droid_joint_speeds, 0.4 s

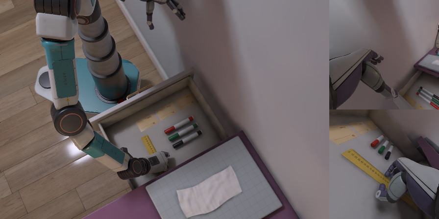R joints -2 45 -25 48 -51 33 70, 309 -459 597, 6 -2 -100, 82 57 3, 9, tips 17 27 104, 18 67 105, 6 34 82, -8 30 74, -18 31 67. L joints 2 30 -67 144 140 75 -90, 296 -32 976, 39 -51 -77, -92 -22 -32, 93, tips 15 10 122, 21 -103 119, 4 -105 123, -13 -106 119, -28 -102 98. Torso joints 486. Camera 371 -744 2108, -4 32 -95, 99 11 0

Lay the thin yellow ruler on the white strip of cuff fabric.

[-0.05, 0.06, -0.01, 0.11, 0.00, -0.05, 0.07, 1.00, 0.001, 0.010, -0.003, 0.002, -0.011, -0.007, 0.001, -0.002, -0.011, 0.001, -0.001, -0.010, 0.001, 0.000, -0.007, 0.00, 0.00, 0.00, 0.00, 0.00, 0.00, 0.00, 0.00, 0.000, 0.000, 0.000, 0.000, 0.000, 0.000, 0.000, 0.000, 0.000, 0.000, 0.000, 0.000, 0.000, 0.000, 0.000, 0.000]
